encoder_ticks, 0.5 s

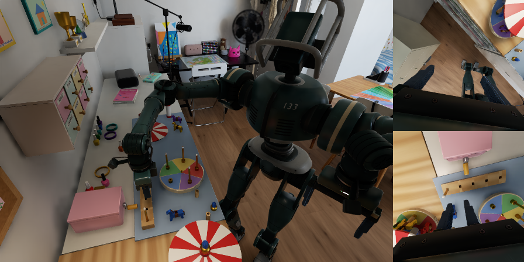R joints 98 26 -102 67 -80 86 -111, 575 -174 148, -2 0 -100, -50 -86 1, 26. L joints -16 120 31 122 -60 85 -137, 344 303 268, 0 0 -100, 0 -100 0, 110. Torso joints 417. Base. Camera 795 296 744, -57 -58 -58, -71 70 -1
3161,2346,891,2807,1140,3028,790,26,1866,3412,2395,3435,1370,3010,484,110,417,0,0,2048

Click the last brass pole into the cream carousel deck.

3087,2234,886,2624,1121,2986,724,26,1866,3411,2395,3434,1370,3010,483,110,417,0,0,2048
